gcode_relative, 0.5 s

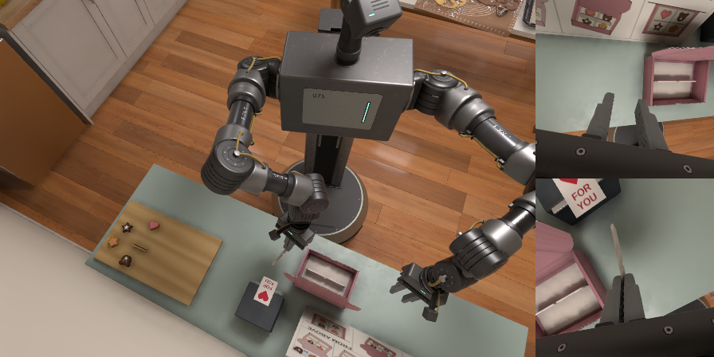R 495 -102 104, 29 -18 -94, -56 -83 -2, 2. L 600 222 183, 16 -33 -93, -46 -86 22, 28. Base. Camera 768 -51 1181, -42 -13 -90, -16 98 -7

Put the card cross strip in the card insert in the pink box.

T1 G91 G1 X22.6 Y110.4 Z-2.2 A-2.8 B-2.2 C15.7 S0.0
